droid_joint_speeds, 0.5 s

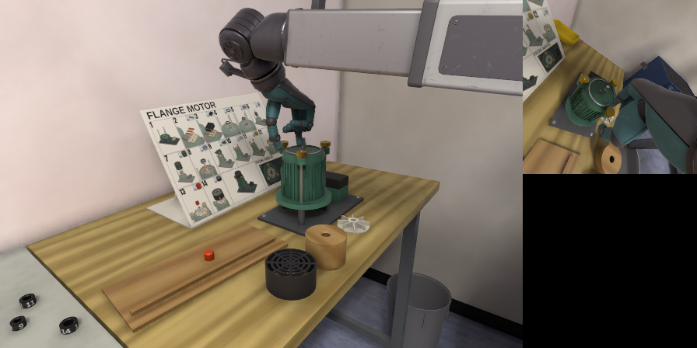R joints -3 95 158 -35 -105 102, 671 -72 1024, 1 3 -100, -27 -96 -3, 19, tips 15 25 121, 14 82 123, 7 36 87, -9 32 78, -18 32 70. Torso joints 667. Base. Camera 296 501 1194, 58 -74 -33, -80 -60 -4

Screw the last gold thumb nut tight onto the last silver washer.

[0.00, 0.01, 0.001, 0.00, -0.01, -0.01, 0.86, 0.000, 0.000, 0.000, 0.004, -0.027, 0.001, 0.000, 0.000, 0.000, 0.000, 0.000, 0.000, 0.000, 0.000, 0.000, 0.000, 0.000, 0.000, 0.000]
